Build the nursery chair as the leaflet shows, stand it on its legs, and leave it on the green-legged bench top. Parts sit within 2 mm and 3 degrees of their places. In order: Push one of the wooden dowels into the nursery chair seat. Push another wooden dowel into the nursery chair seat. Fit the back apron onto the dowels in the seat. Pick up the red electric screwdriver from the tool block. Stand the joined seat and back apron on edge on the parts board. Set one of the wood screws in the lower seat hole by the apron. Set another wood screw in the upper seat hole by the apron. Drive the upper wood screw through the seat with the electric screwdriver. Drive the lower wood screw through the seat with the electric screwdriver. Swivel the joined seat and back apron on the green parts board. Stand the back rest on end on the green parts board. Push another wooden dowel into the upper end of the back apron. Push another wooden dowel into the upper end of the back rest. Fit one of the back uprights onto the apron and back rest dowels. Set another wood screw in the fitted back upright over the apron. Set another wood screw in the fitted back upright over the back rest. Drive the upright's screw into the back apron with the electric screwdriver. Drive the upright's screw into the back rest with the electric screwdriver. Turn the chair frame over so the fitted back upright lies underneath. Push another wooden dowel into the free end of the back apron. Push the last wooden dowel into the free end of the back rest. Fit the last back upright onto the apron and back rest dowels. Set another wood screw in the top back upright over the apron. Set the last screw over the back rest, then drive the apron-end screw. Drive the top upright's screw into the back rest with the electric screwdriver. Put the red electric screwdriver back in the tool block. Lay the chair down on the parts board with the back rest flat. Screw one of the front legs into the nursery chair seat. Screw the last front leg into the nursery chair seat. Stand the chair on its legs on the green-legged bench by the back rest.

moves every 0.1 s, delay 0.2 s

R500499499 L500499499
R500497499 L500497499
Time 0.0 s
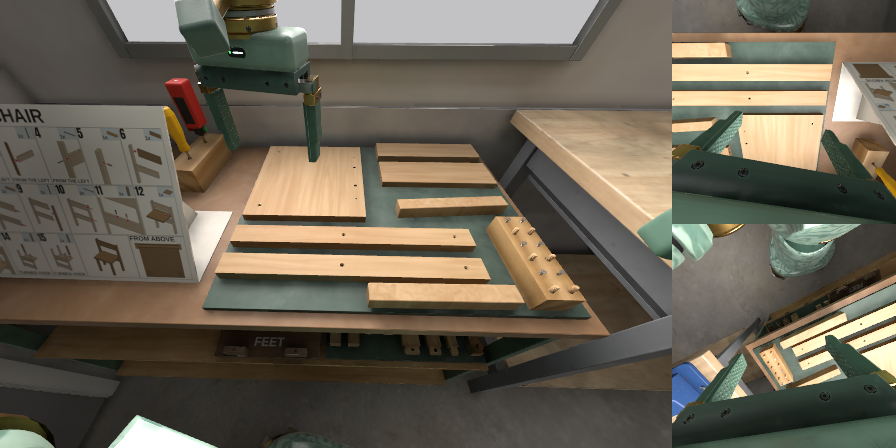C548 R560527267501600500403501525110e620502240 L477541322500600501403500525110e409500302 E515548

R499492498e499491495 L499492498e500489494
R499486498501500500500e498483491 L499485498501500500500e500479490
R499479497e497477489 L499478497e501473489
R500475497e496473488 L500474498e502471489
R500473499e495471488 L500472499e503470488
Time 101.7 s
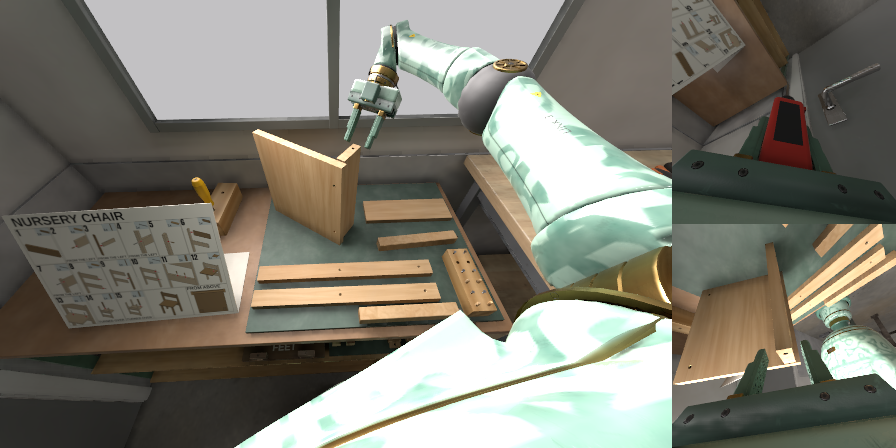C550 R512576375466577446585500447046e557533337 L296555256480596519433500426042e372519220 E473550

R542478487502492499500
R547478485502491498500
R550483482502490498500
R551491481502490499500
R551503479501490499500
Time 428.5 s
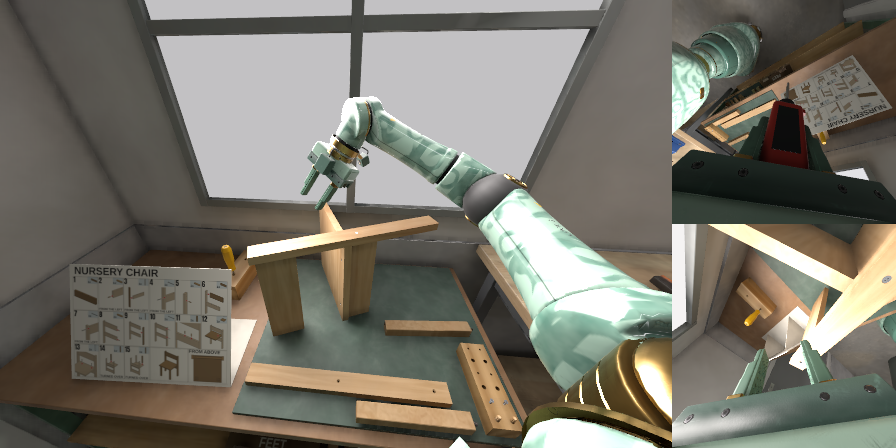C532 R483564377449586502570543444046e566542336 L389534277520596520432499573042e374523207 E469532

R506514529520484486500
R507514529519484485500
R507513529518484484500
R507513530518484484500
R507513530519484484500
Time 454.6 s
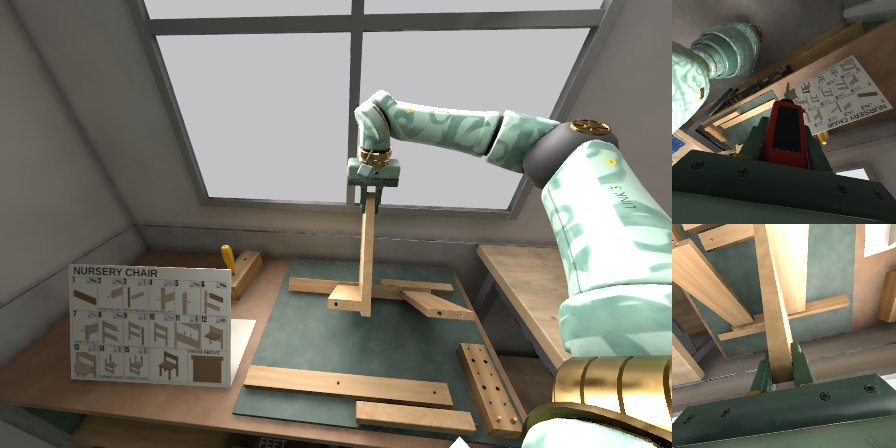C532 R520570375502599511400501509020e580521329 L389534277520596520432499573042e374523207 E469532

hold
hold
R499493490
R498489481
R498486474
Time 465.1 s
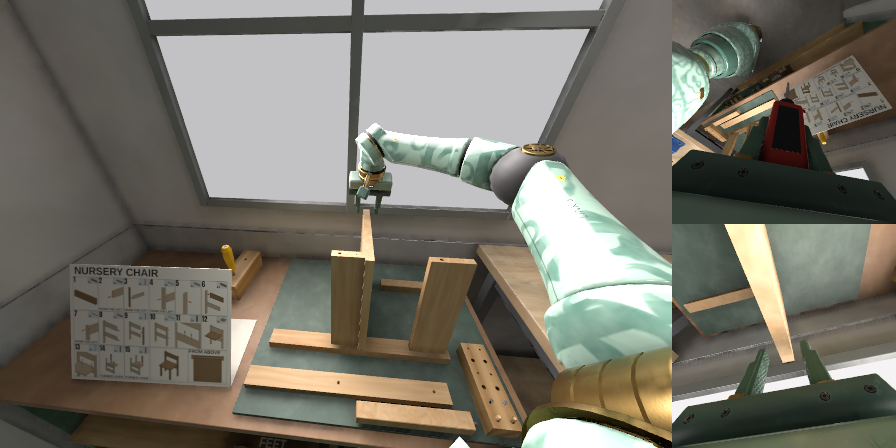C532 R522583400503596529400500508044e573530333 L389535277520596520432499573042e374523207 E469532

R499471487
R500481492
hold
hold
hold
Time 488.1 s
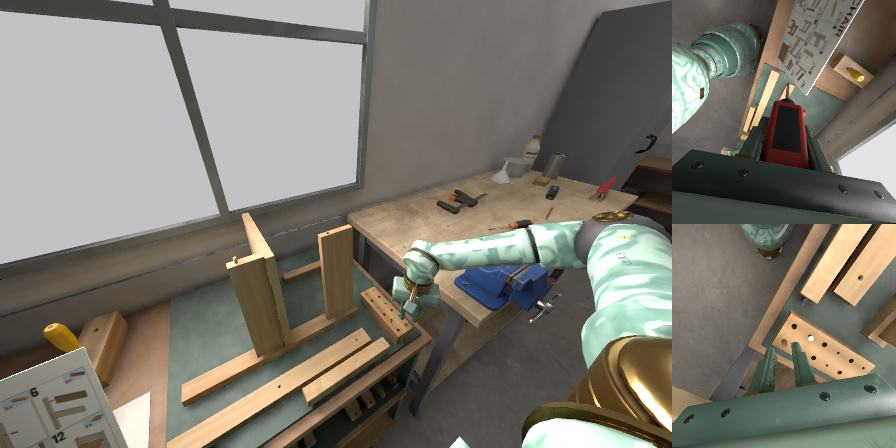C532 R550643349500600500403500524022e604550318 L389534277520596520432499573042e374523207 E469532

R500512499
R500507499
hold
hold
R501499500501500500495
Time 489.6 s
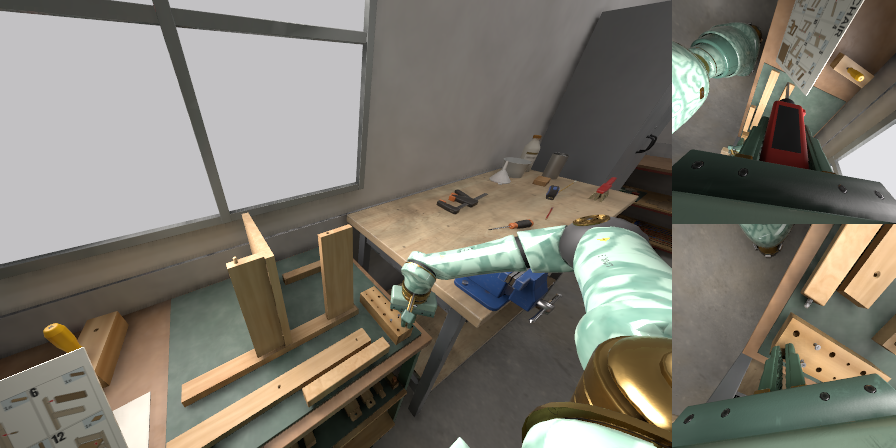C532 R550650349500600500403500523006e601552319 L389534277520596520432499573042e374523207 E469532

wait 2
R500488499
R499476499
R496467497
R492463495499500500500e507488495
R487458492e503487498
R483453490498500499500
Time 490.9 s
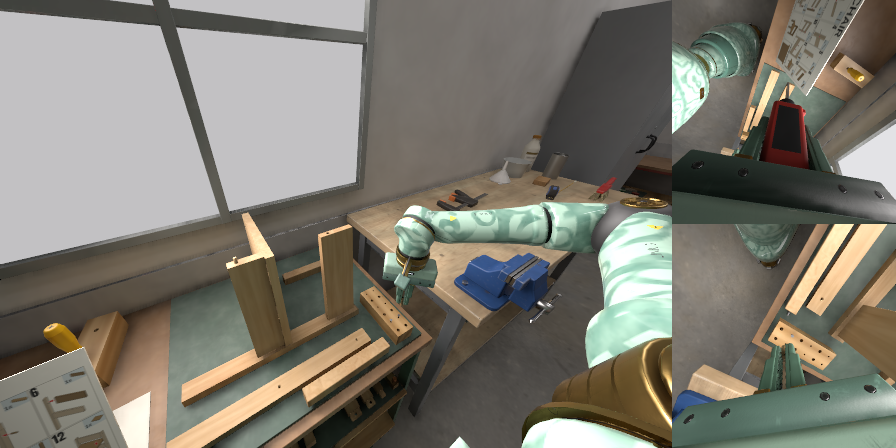C532 R540615344501600499403501524006e605544317 L389535277520596520432499573042e374523207 E469532

R476451495498500499500
R472454502
R468457509498500499500
R464464517e462477520
R462470524498500499500e457477519
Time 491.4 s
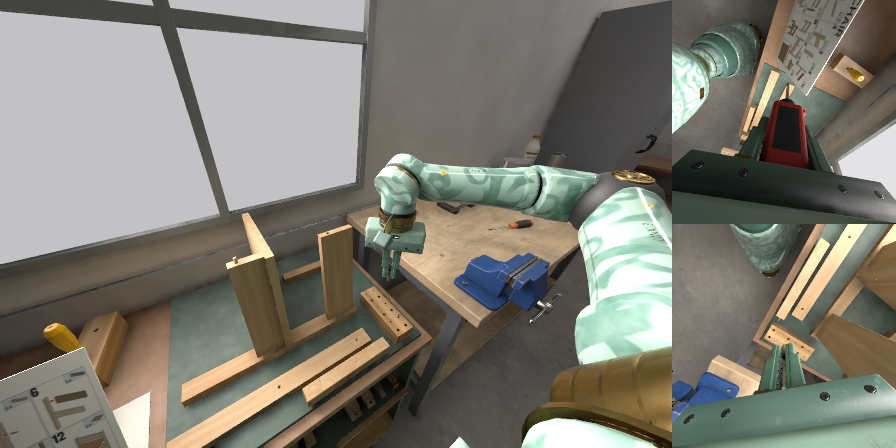C532 R527590342503600496403504524006e597536322 L389534277520596520432499573042e374523207 E469532

R462478529e455481517
R461483533499499500500
R461485535499499500500
R463486534
R467488530500500500500
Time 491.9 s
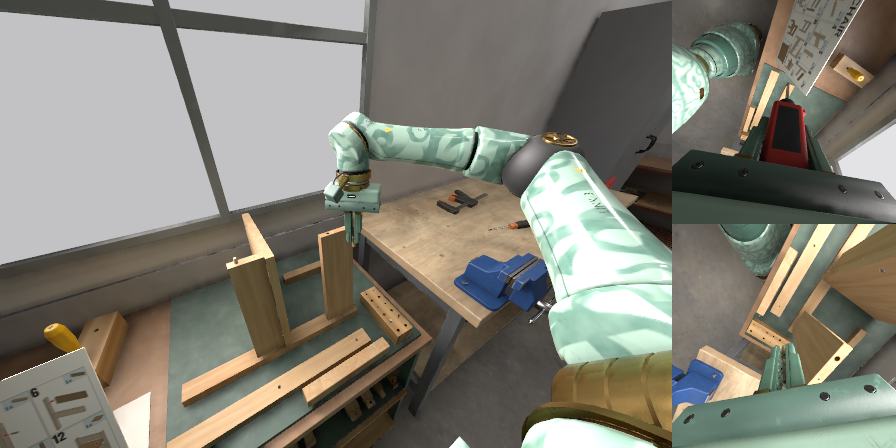C532 R507577356505600493403506523006e575526332 L388535277520596520432499573042e374523207 E469532

R474491524
R485495515
R493498508
hold
hold
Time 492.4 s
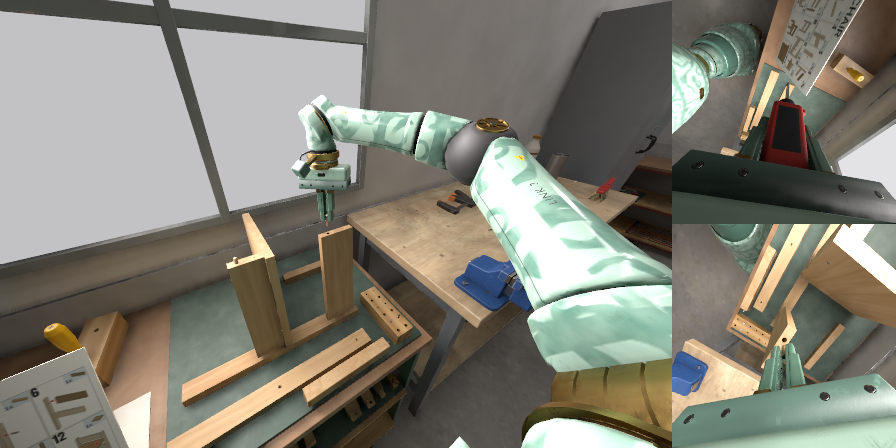C532 R494572369506600492403507523006e553521334 L389535277520596520432499573042e374523207 E469532

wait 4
R501500500
hold
hold
hold
R501499498498501500500
R502500496497501500500
R501500496
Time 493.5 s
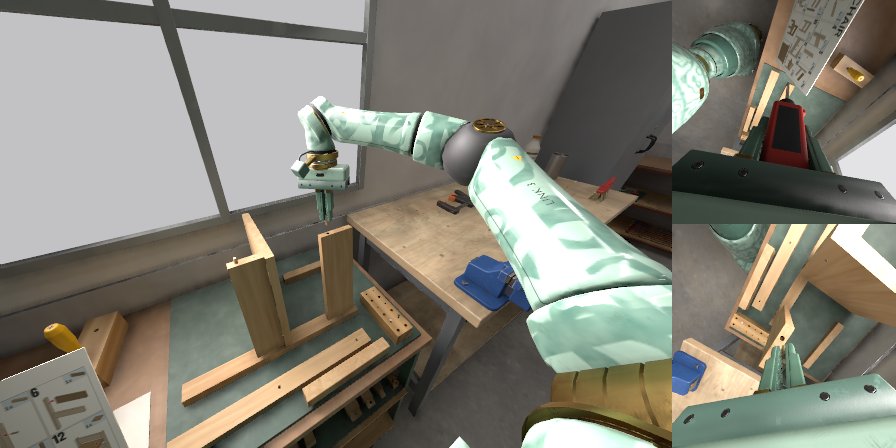C532 R493572369505600492403507523006e552522334 L388535277520596520432499573042e374524207 E469532

R501500497499500500500
hold
hold
hold
R501505498
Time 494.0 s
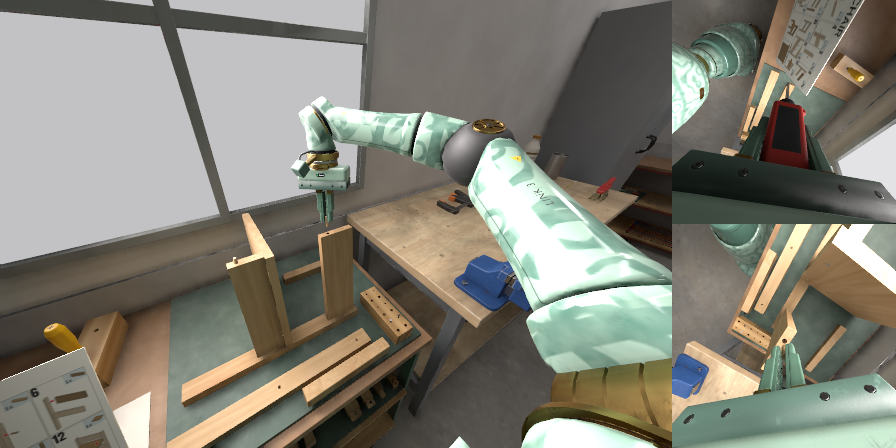C532 R494573368505599489403508524006e552522334 L388535277520596520432499573042e374524207 E469532

R501511496
R501511497
R501508499
R501505500
R501503500
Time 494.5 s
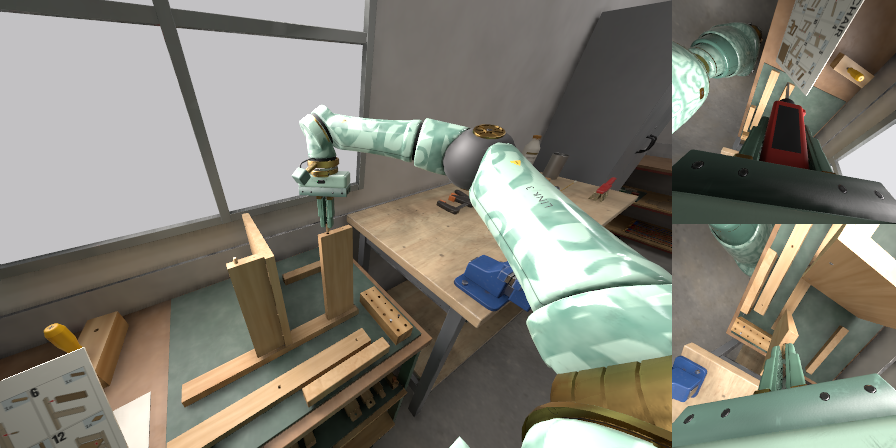C532 R494576367505599489403508524006e553524335 L388535277520596520432499573042e374524207 E469532

R501503499
R500505499
hold
R501503499
hold
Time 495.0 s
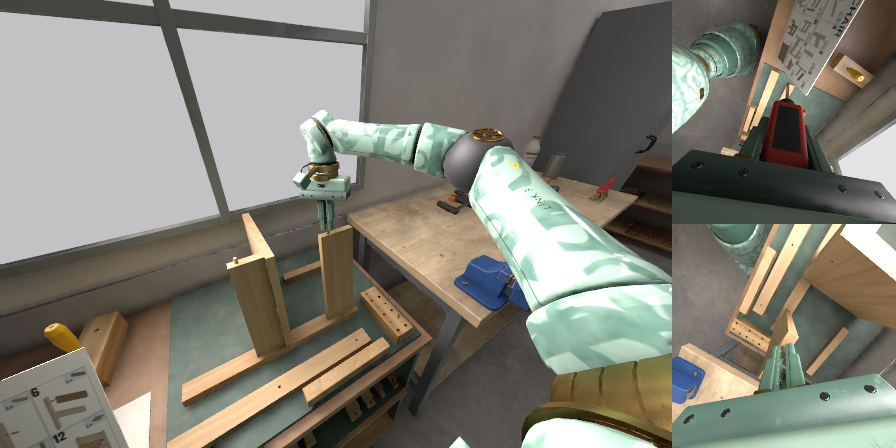C532 R494578367505599490403508524006e553525335 L388535277520596520432499573042e374524207 E469532

hold
R501500500500500500509
R501499500
R501498500
R501497500
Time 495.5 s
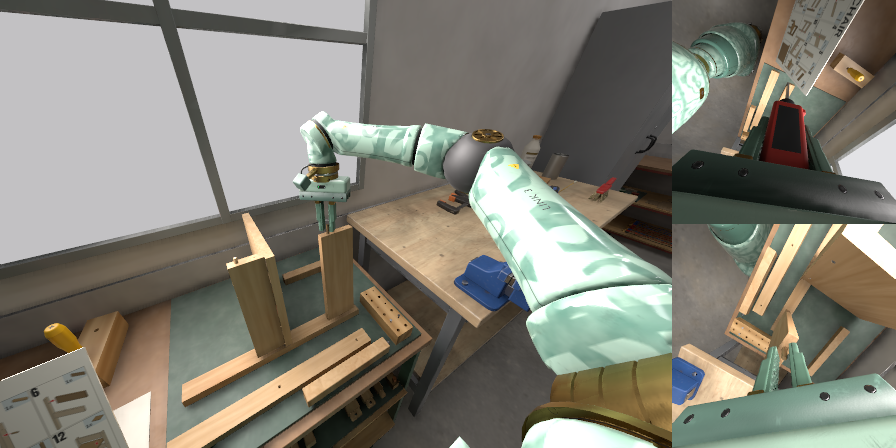C532 R494579367505599489403508524015e553525335 L388535277520596520432499573042e374524207 E469532

R500490500
R499484501
R499487500
hold
R501499500
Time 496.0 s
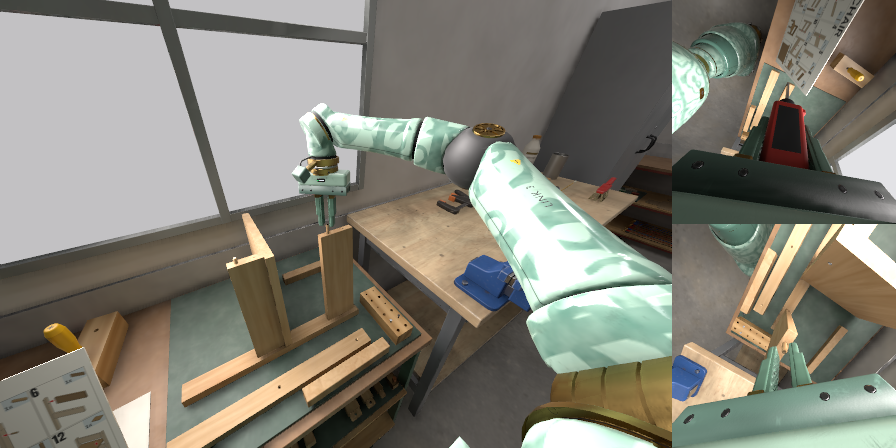C532 R494574368505599489403508524015e553523335 L388535277520596520432499573042e374524207 E469532

R501499500500500500485
hold
hold
hold
hold
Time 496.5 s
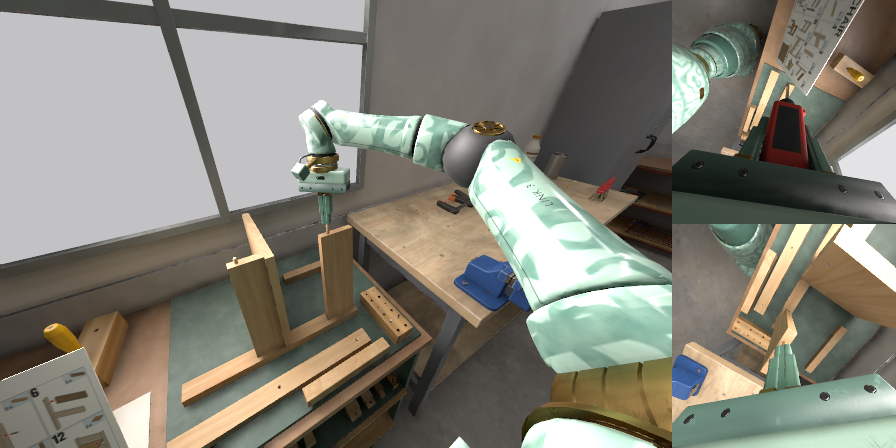C532 R494574368505599489403508524000e552522334 L388535277520596520432499573042e374524207 E469532

hold
R501501499
R501505499
R501509499
R501510499
R502512499
R502514499
R502516499
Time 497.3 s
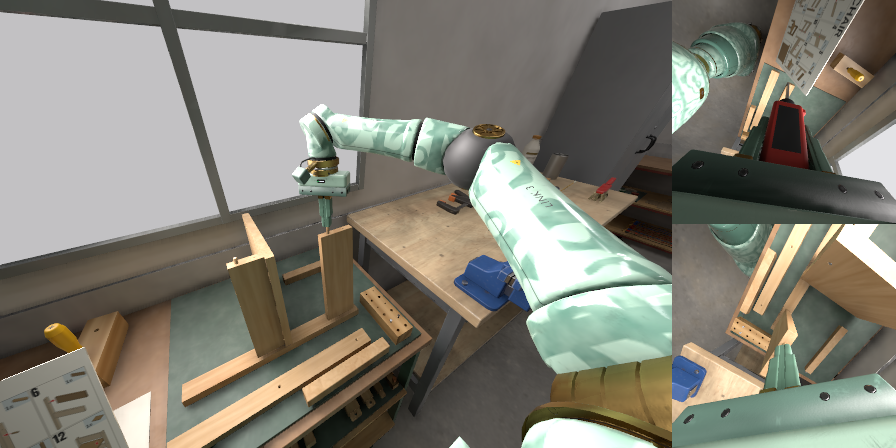C532 R494576368505599490403507524000e553524335 L388535277520596520432499573042e374524207 E469532

R502518499
R502519500
R502518500
hold
R502512500
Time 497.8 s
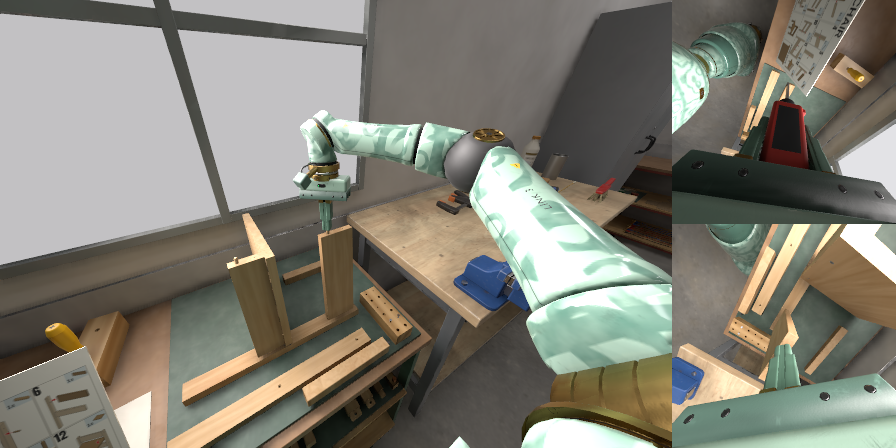C532 R494578368504599491403506524000e554525336 L388535277520596520432499573042e374524208 E469532

R502507500
R502506500
hold
hold
hold
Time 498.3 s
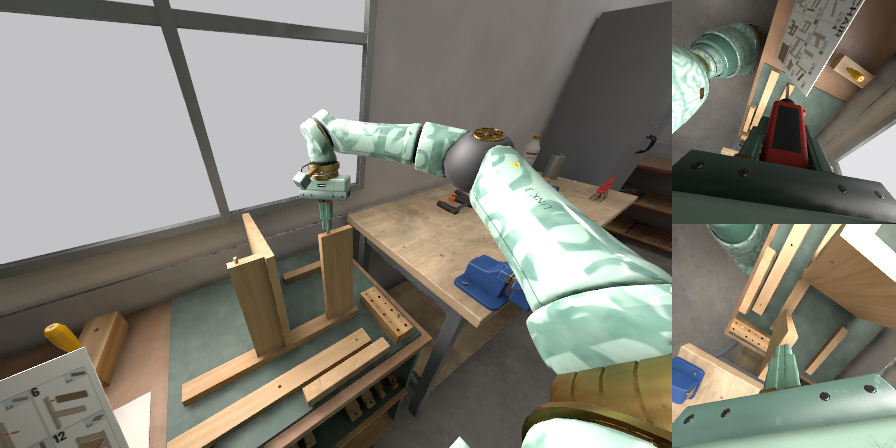C532 R494578367505599490403507524000e554525335 L388535277520596520432499573042e374524207 E469532

R502509500
R502512500
R502515499
R502518499
hold
R502517500
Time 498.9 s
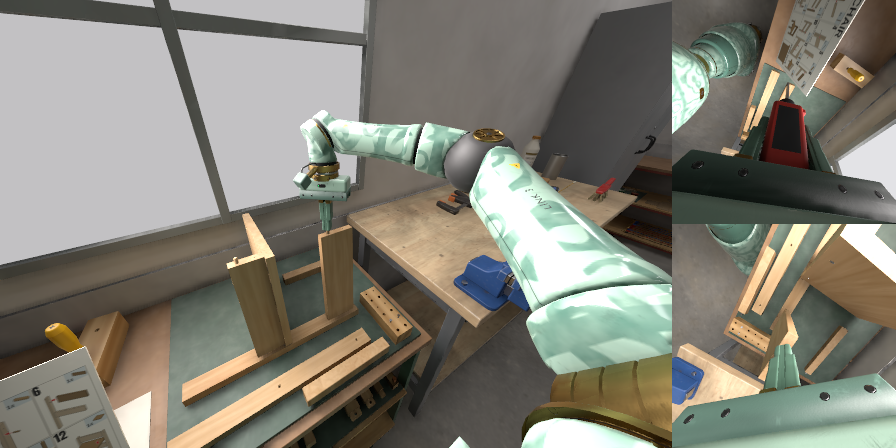C532 R494578368504599490403506524000e554525336 L388535277520596520432499573042e374524208 E469532

R502512500
R502507501
R502506501
hold
hold
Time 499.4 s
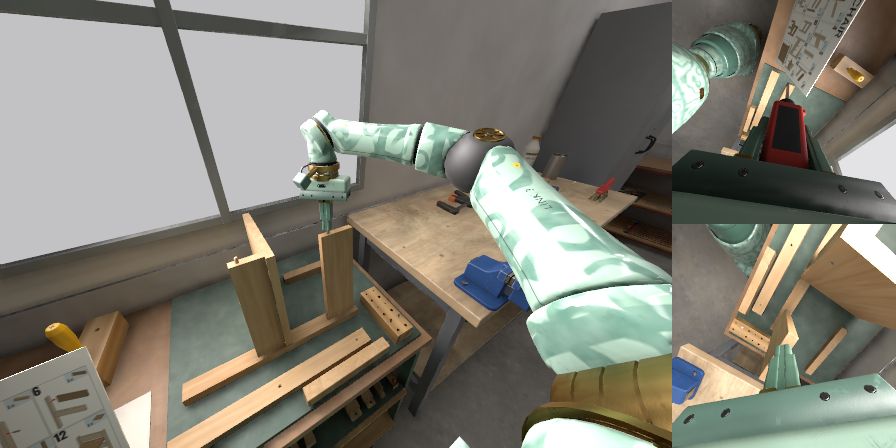C532 R494578368505599490403507524000e554525336 L388535277520596520431499573042e374524208 E469532

hold
R501503500
hold
R501510500
R502517499
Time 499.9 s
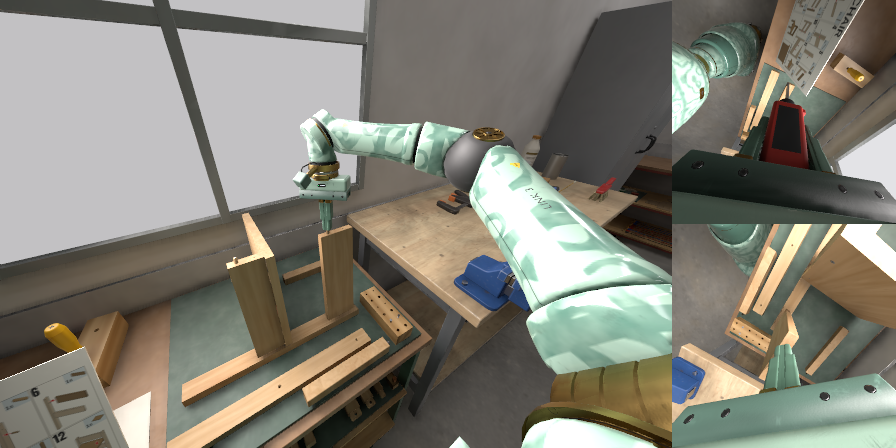C532 R494578367505599490403507524000e553525335 L389535277520596520432499573042e374524207 E469532

R502518498
hold
R501512500
R501507500
R501506500
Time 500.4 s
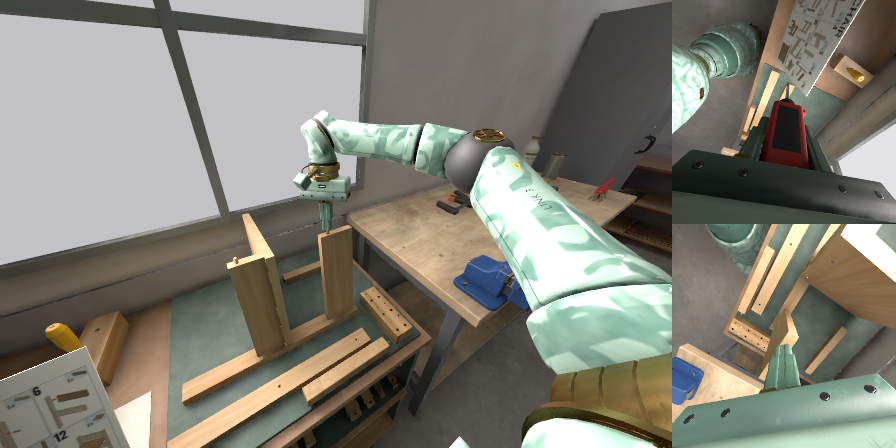C532 R494578368504599491403506524000e554525336 L388535277520596520432499573042e374524208 E469532

hold
hold
hold
R501506500
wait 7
R500494499
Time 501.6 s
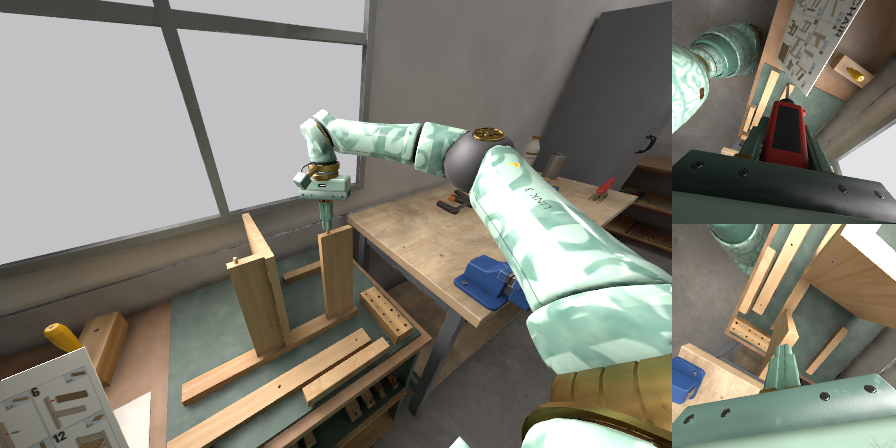C532 R494578368505599490403507524000e553525335 L388535277520596520432499573042e374524207 E469532

R500486497500501500500
R500496484501505500500
R502516468501509499500
R503531460501511499500
R503536458502512500500
R502538458502512500500
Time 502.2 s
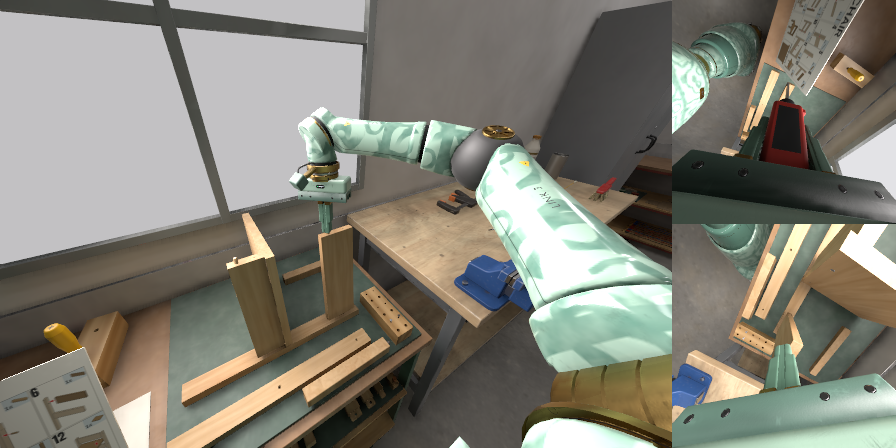C532 R494578361505599490405508530000e557525335 L389535277520596520432499573042e374523207 E469532

R502537457502512500540
R502537457501513500540
R502537458502513500540
R498540460502513499522
R493542464502513500500e490531502
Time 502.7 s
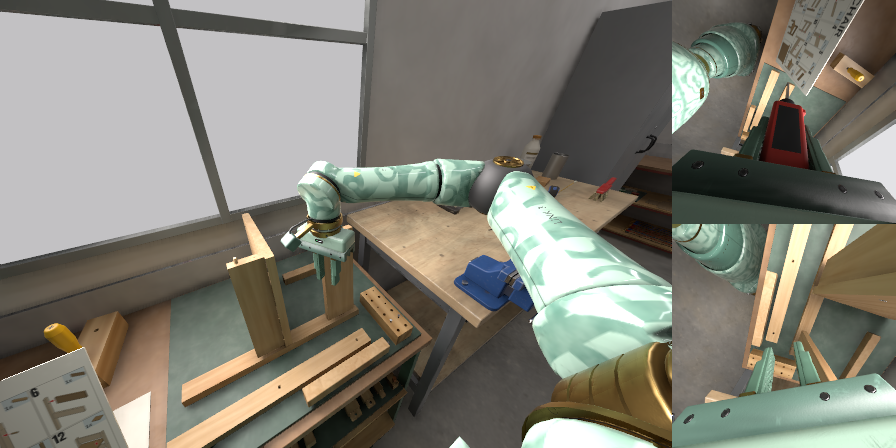C532 R495597339503600493414506550040e566536336 L388535277520596520432499573042e374523207 E469532

R483543472502512500500e480532503
R475545480501512500500
R470546486501512500500
R468545489502513501500
R468545490503513501500
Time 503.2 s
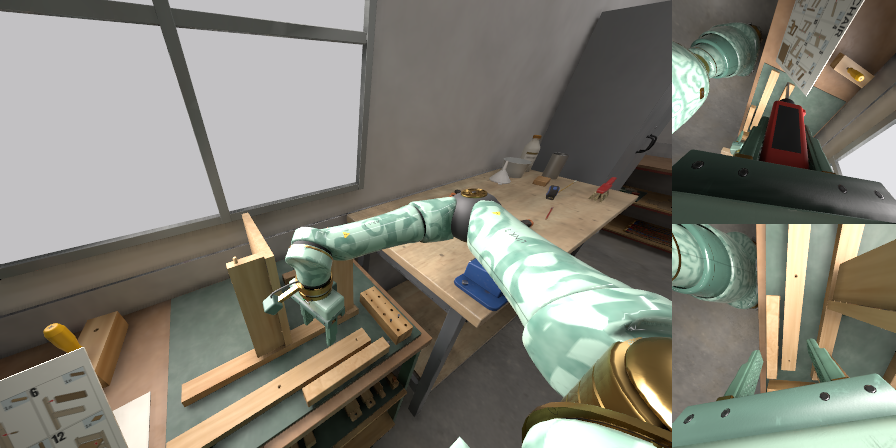C532 R489619322502600496427504568062e558551337 L389534277520596520432499573042e374523207 E469532

R469544490502512501500
R472538491502510501500
R478531493502508501500
R486519496502505501500
R494509499501503501500
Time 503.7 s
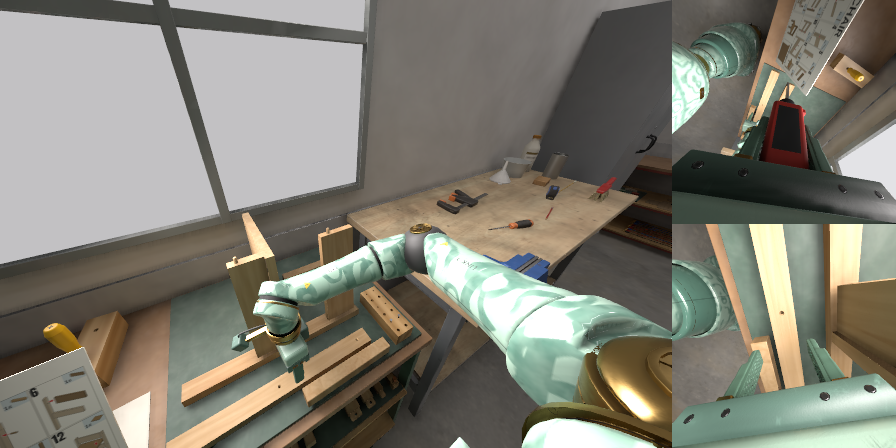C532 R473642316501600499443502582062e540567333 L389534277520596520432499573042e374523207 E469532

R498502500
hold
R500500500
hold
R501501500
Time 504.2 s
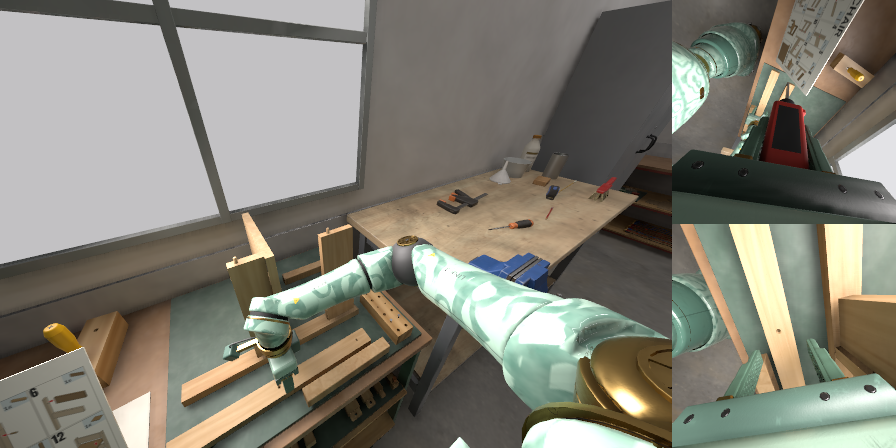C532 R469647314500600500448500585062e536571331 L389534277520596520432499573042e374523207 E469532

R501509498
R501517496500499500500
R500520496
R500520499
R501519500
R501518500
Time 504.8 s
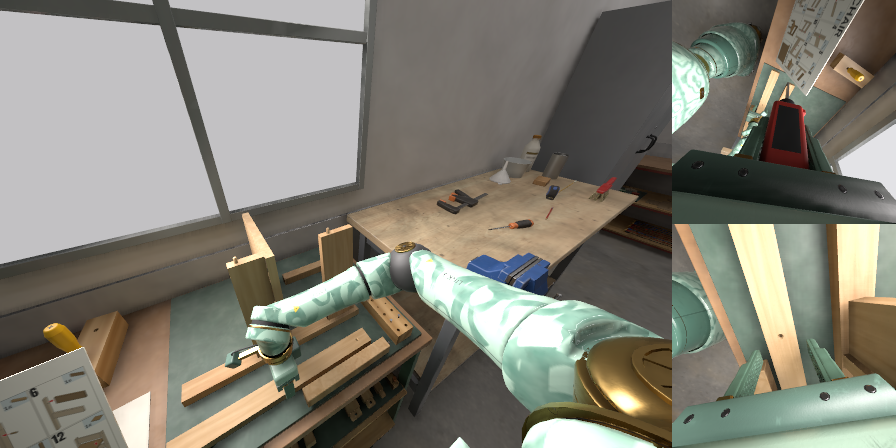C532 R469653313500600500447500585062e536574330 L389534277520596520432499573042e374523207 E469532

R501511500
hold
hold
R500499500500500500460
R500500500500500500460
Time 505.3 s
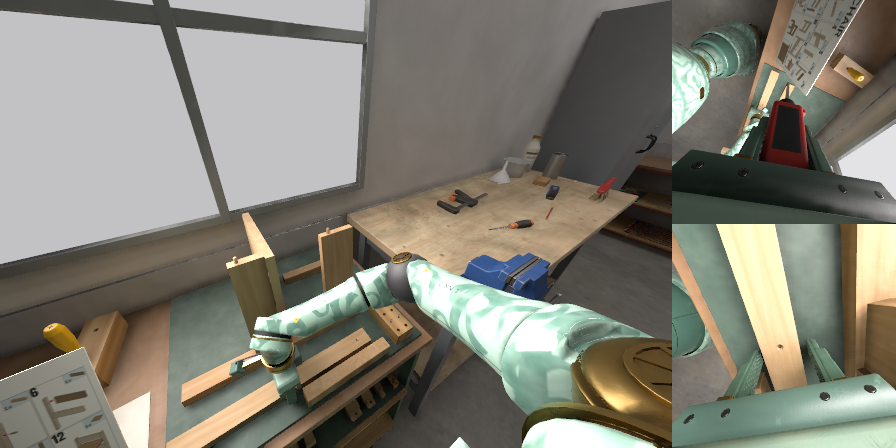C532 R469660313500600500447500585062e535578328 L389534277520596520432499573042e374523207 E469532

R500500499500500500460
R501500499500500500490
R501500499500500500490
R501500499500500500490
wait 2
R500482500
R500463499
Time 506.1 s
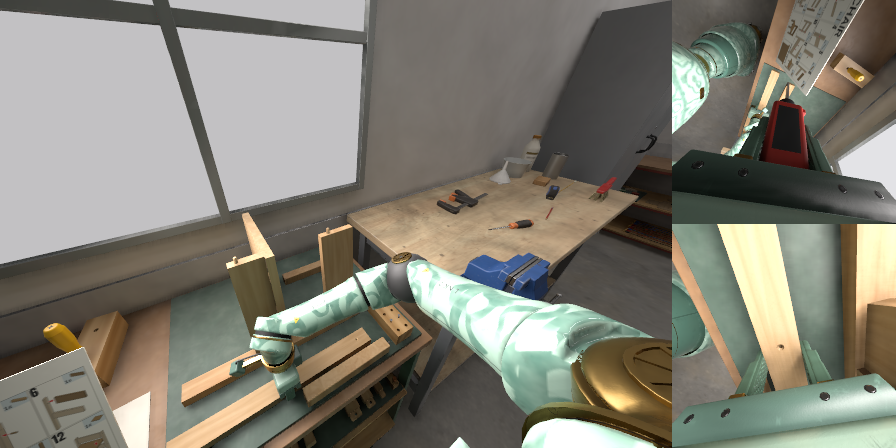C532 R469660313500600500447500585044e535578328 L389534277520596520432499573042e374523207 E469532

R499447499
R500440499
R499435500e505467511
R499435499
R500436498
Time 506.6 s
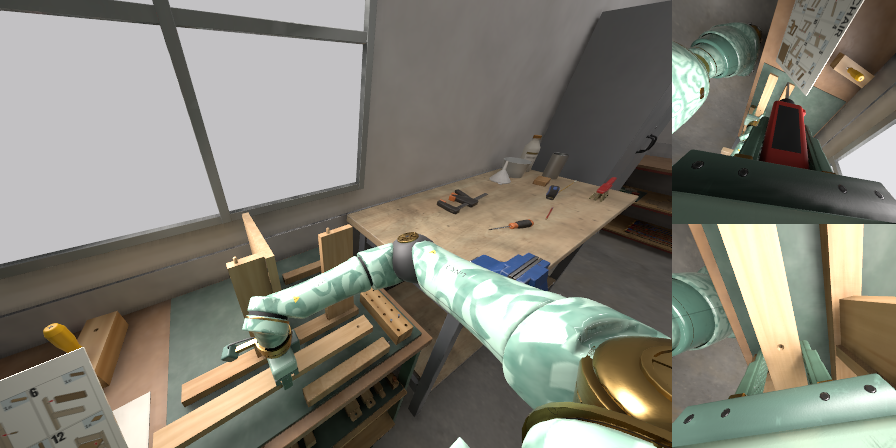C532 R469642313500600500447500585044e537567332 L389534277520596520432499573042e374523207 E469532

R500436498
R500436498
R499436499
R500436499
R500435499
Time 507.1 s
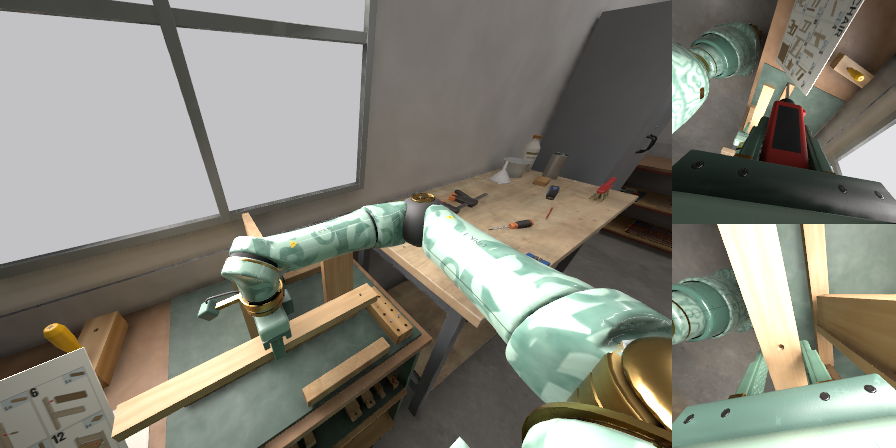C532 R469610313501600500447500585044e538549336 L389535277520596520432499573042e374523207 E469532

R500436502499500501500
R499439508
R498450523498499499500
R497462537497499498500
R495475547496500498500
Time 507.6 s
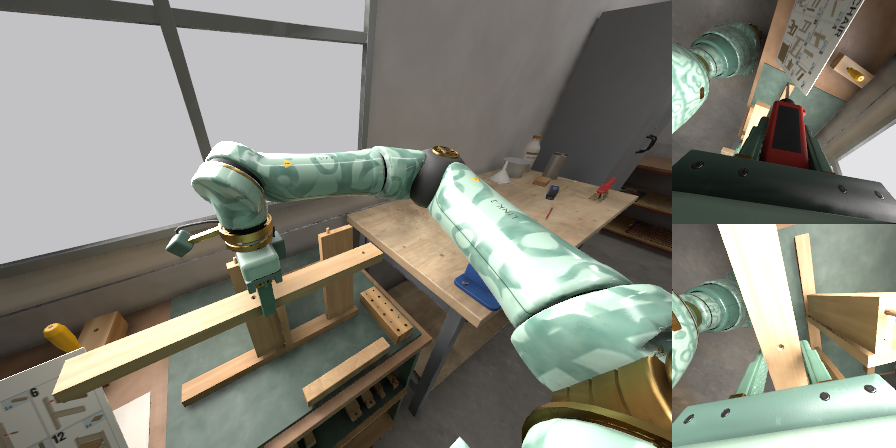C532 R469578315500600499447501585044e538529335 L389535277520596520432499573042e374523207 E469532

R495485548496500498500
R497501536498500498500
R499514520
R500515508501500499500
R500508503
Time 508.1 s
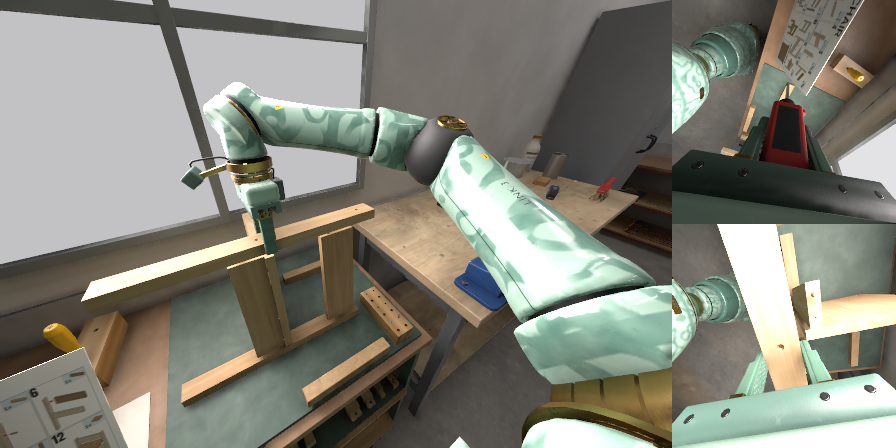C532 R466568336505600493446509584044e536521332 L389535277520596520431499573042e374523207 E469532

R500501500500500500500
hold
hold
hold
R494500506
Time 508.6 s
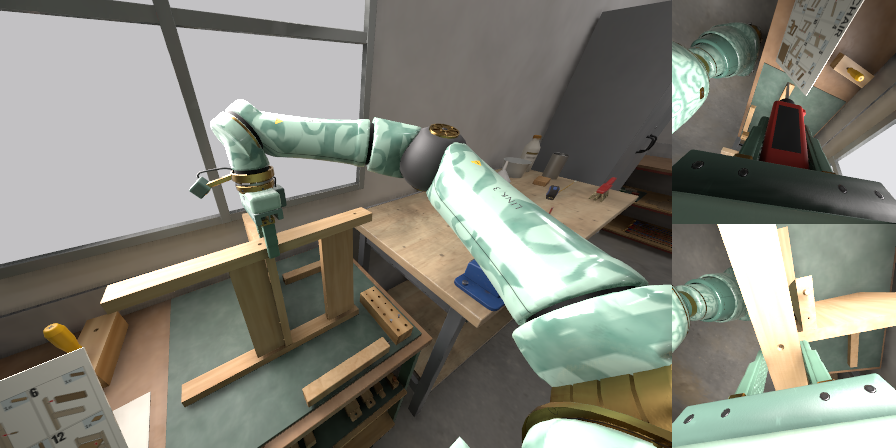C532 R466572339506600493446509584044e535523333 L389534277520596520432499573042e374523207 E469532

R487502513499501501500
R483503516499502501500
R484503515500502501500
R489505510500501501500
R495506505
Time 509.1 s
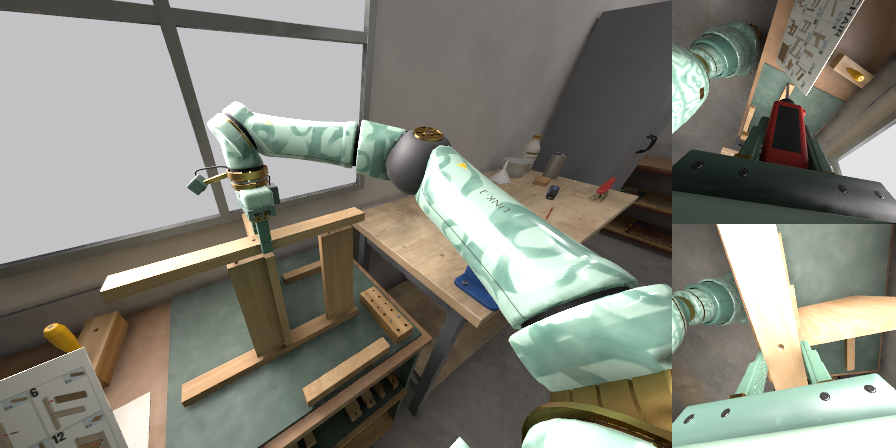C532 R461574344505600492447510585044e530524331 L389535277520596520431499573042e374523207 E469532

R499506502
R500504500
R500503499
R499502498
R500502498500501500500
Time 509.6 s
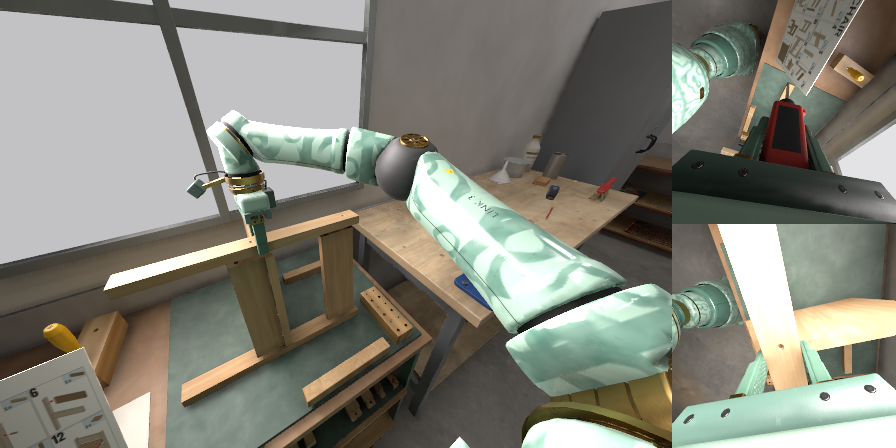C532 R458577346505600492448509585044e526526331 L389534277520596520432499573042e374523207 E469532

R501503499
R501504499500500500500
R501504499500500500500e500508502
R501504499500500500500e500508502
R501504499e502503501
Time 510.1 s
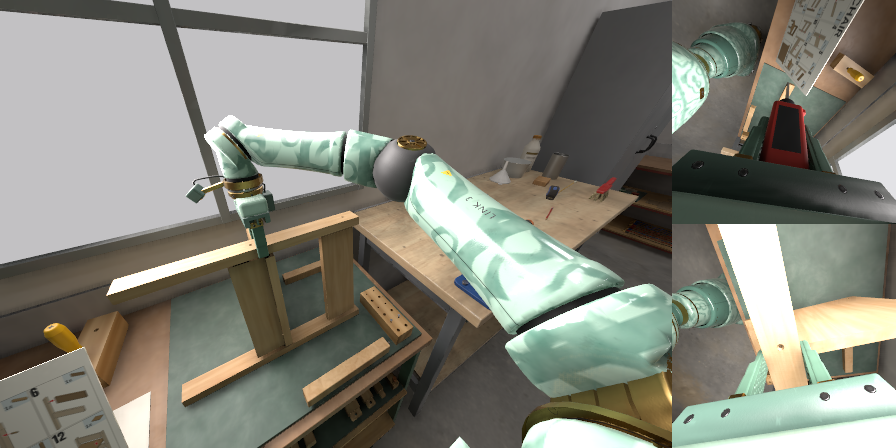C532 R458578346506600493448509585044e525526331 L389535277520596520432499573042e374523207 E469532

Re501502501
hold
hold
hold
R501507499
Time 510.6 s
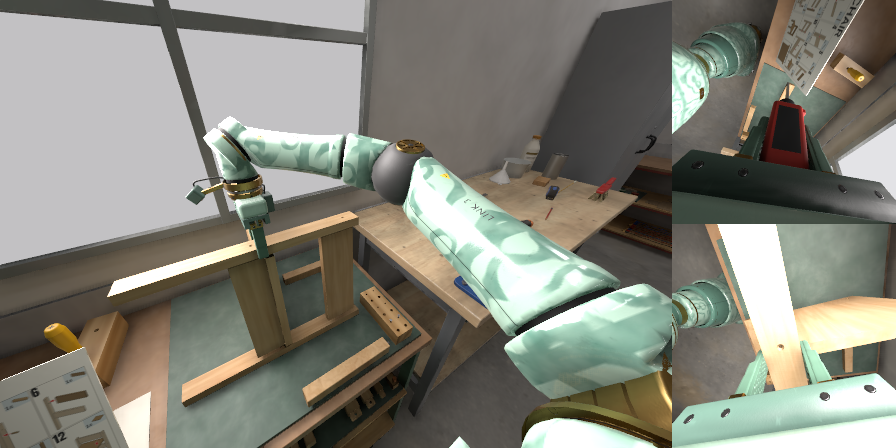C532 R458579346506600493448509585044e525528331 L388535277520596520432499573042e374524207 E469532

R501510499
R501512499
R502514499
R502516499
R501518499
hold
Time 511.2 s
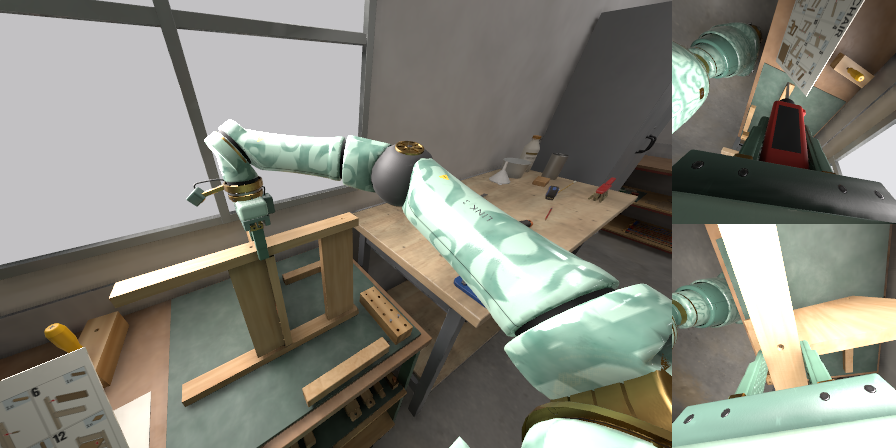C532 R458580346506600493448509585044e525529331 L388535277520596520432499573042e374524208 E469532

R501517500
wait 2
R501508500
R501502500500500499514
R501500500
hold
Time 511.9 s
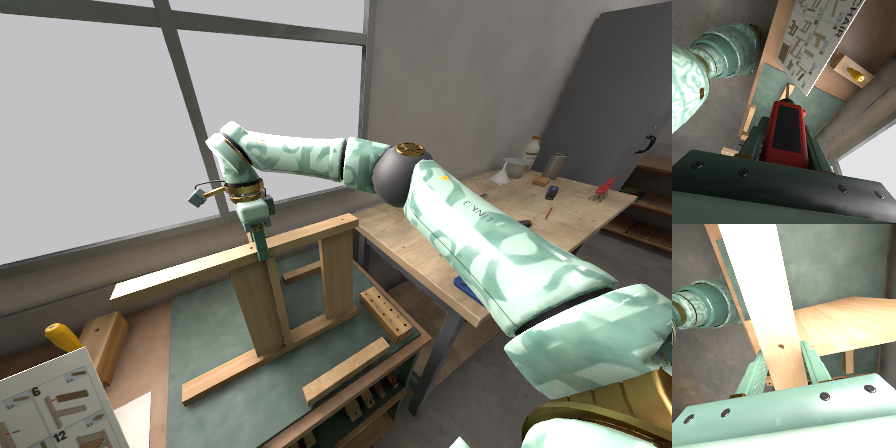C532 R458580346506600493448509585044e525529332 L388535277520596520432499573042e373524208 E469532

hold
R500497499
R499487501
R497477500500500501460
R487479493500500501460
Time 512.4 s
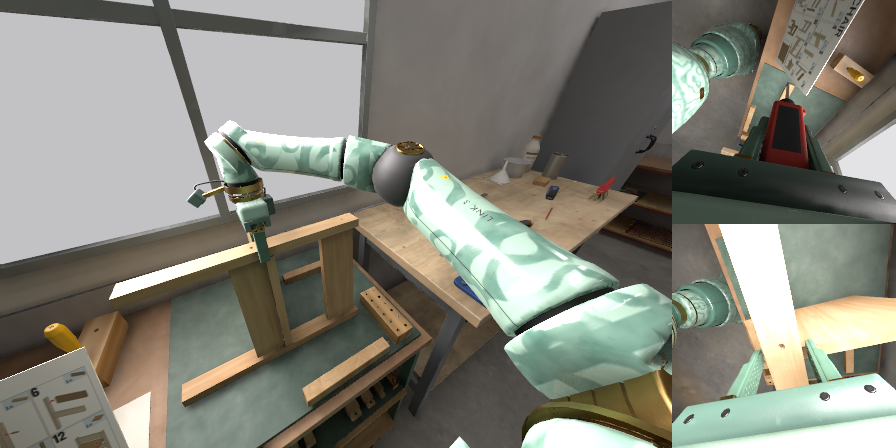C532 R458580346507600493448509585058e525528331 L389535277520596520432499573042e374523207 E469532

R476489485500500500460
R473499482500500499476
R477504485
R488508491
R497510496
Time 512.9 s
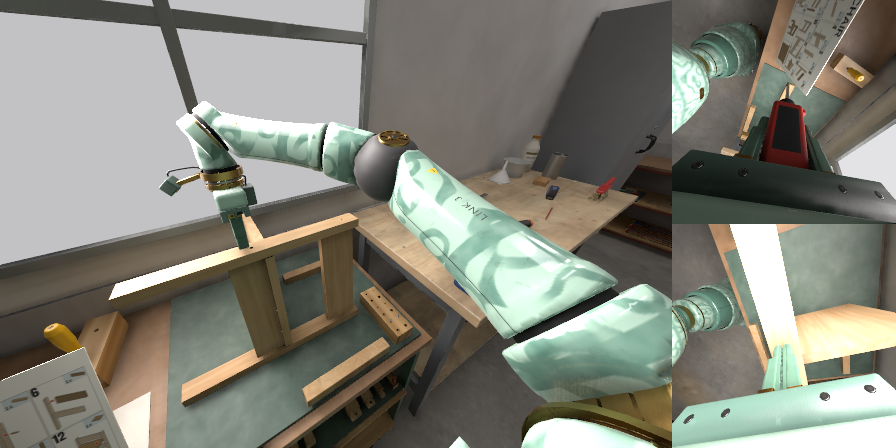C532 R450573342507600493448509585000e516524326 L389535277520596520432499573042e374523207 E469532

R501510499
R501512499
R502516499
R502519499
R502519499
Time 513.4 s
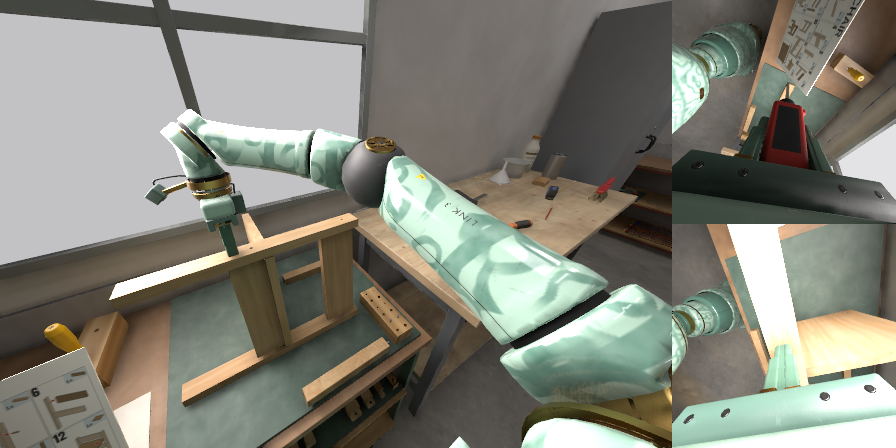C532 R446576340506600494449508585000e513526325 L388535277520596520432499573042e373524208 E469532

R501518500
R500501502500500500510
R500501502500500500505
R500501501
hold
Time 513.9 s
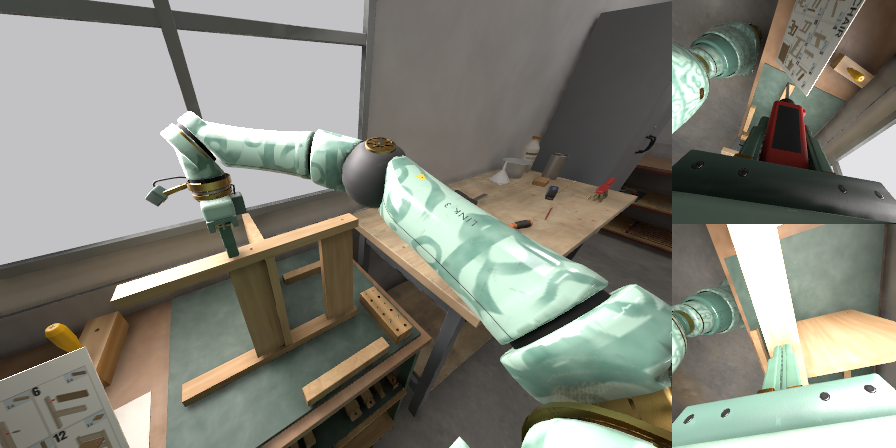C532 R446576340507600494449508585010e513526325 L388535277520596520431499573042e373524208 E469532

hold
R501504499
R502507498499500500500
R502510498
R502514498
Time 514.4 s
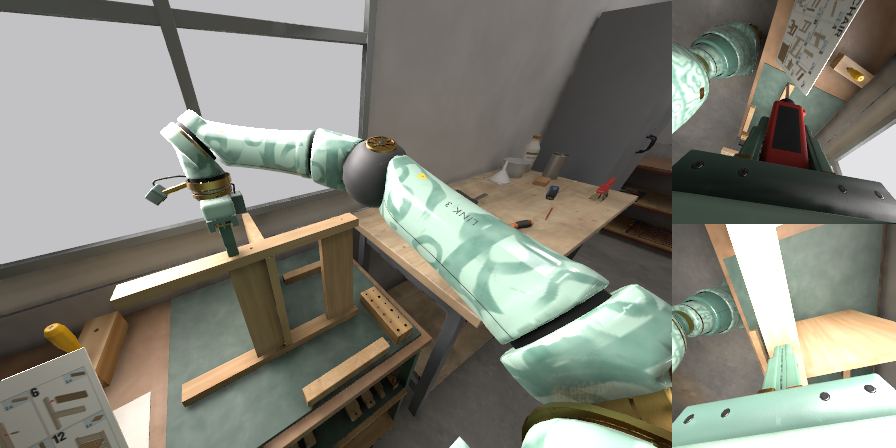C532 R446576340506600494449508585000e514526325 L389535277520596520432499573042e374523207 E469532

R501517499
R501520499498499499500
hold
R501519500
R499501502500500500500
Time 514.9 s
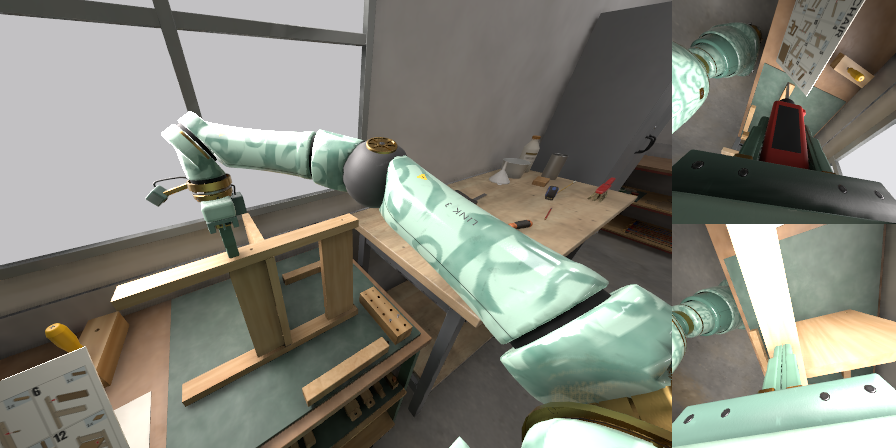C532 R446576340506600494448508585000e513526326 L388535277520596520432499573042e373524208 E469532

hold
hold
hold
hold
R503490501499500500500
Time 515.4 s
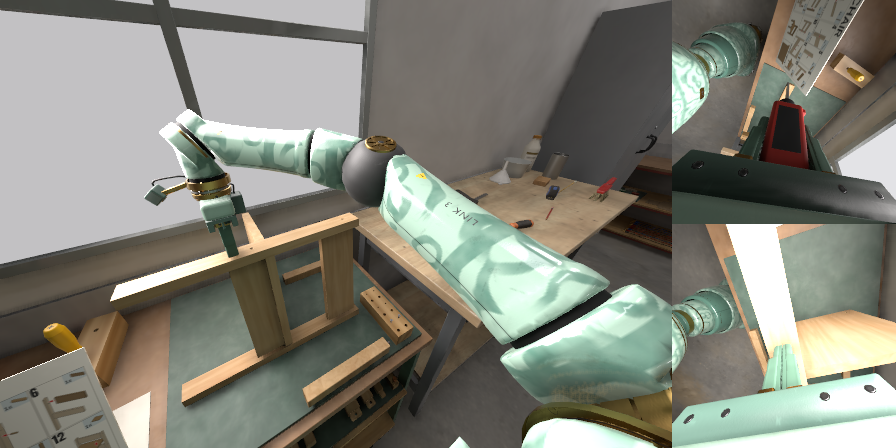C532 R446576339506600494448508585000e513526325 L389535277520596520432499573042e374523207 E469532

R507482503
R520484510
R532493518
R540499523499500500500
R542501525
